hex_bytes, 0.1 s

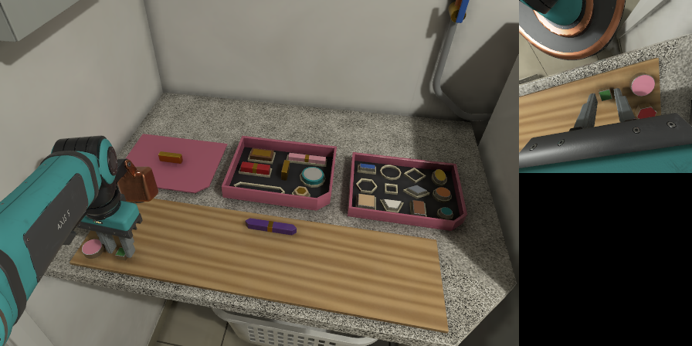R -291 643 489, 0 100 0, -97 0 26, 32. Camera 678, -2 68 74, 100 2 0

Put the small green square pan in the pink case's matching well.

7FD7F180D800800800B67
